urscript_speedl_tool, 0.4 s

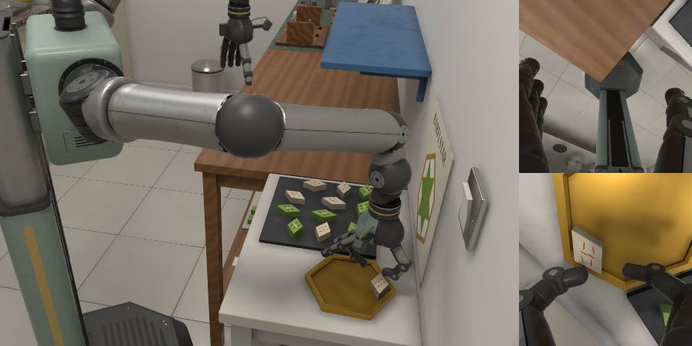R 250 697 771, 1 100 -1, -81 1 59, 33, tips 0 -26 129, 23 103 129, 0 24 131, -23 102 129. L -48 468 1322, 0 100 0, 37 0 -93, 126, tips 0 76 145, 23 -74 147, 0 -74 147, -23 -74 147. Base. Camera 741, 1 52 86, 100 -2 0

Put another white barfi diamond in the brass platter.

speedl(in_tool([-0.110, 0.194, -0.035, 0.01, 0.00, -0.60]), a=5) # right
rq_move(189) # right
set_thumb([0.000, 0.000, 0.000]) # right
set_index([0.000, 0.000, 0.000]) # right
set_middle([0.000, 0.000, 0.000]) # right
set_ring([0.000, 0.000, 0.000]) # right
speedl(in_tool([0.000, -0.001, 0.000, 0.00, 0.00, 0.00]), a=5) # left
rq_move(0) # left
set_thumb([0.000, 0.000, 0.000]) # left
set_index([0.000, 0.000, 0.000]) # left
set_middle([0.000, 0.000, 0.000]) # left
set_ring([0.000, 0.000, 0.000]) # left
set_base([0.000, 0.000, 0.000])
